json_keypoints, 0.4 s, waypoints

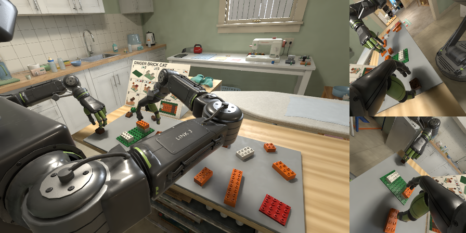R 477 41 105, 0 2 -100, -8 100 2, 78, tips 15 0 124, 23 93 125, 7 93 125, -10 41 64, -22 40 58. L 387 299 60, 1 -3 -100, -6 100 -3, 46, tips 15 -16 124, 24 -77 125, 6 -77 125, -10 -40 66, -21 -39 59. Base. Camera 0 -407 490, 72 47 -51, 52 -86 -6
{"right": {"points": [477.2, 38.1, 224.5, 481.4, -7.8, 103.4, 473.2, 89.7, 105.7], "thumb": [14.9, 0.2, 124.0], "index": [23.4, 93.1, 125.4], "middle": [6.6, 93.1, 124.9], "ring": [-9.9, 40.9, 64.4], "little": [-21.9, 39.6, 58.1]}, "left": {"points": [385.9, 302.2, 180.0, 385.1, 331.6, 59.2, 388.9, 266.1, 61.0], "thumb": [14.9, -16.2, 124.1], "index": [23.8, -76.6, 125.0], "middle": [6.0, -77.0, 125.4], "ring": [-10.1, -40.4, 65.6], "little": [-21.2, -39.4, 59.2]}, "base": [0.0, 0.0, 0.000]}

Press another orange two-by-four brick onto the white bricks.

{"right": {"points": [440.9, -69.5, 215.3, 464.4, -109.5, 94.2, 414.3, -25.0, 96.5], "index": [23.4, 93.2, 125.5], "middle": [6.6, 92.8, 124.9], "ring": [-9.9, 39.9, 65.7], "little": [-21.2, 38.6, 59.9]}, "left": {"points": [385.8, 302.6, 179.7, 384.9, 332.0, 58.8, 388.7, 266.5, 60.7], "thumb": [14.9, -16.3, 124.1], "index": [24.0, -77.2, 125.0], "middle": [5.7, -76.5, 124.6], "ring": [-10.2, -40.4, 64.9], "little": [-20.9, -39.9, 58.4]}, "base": [0.0, -0.2, 0.000]}
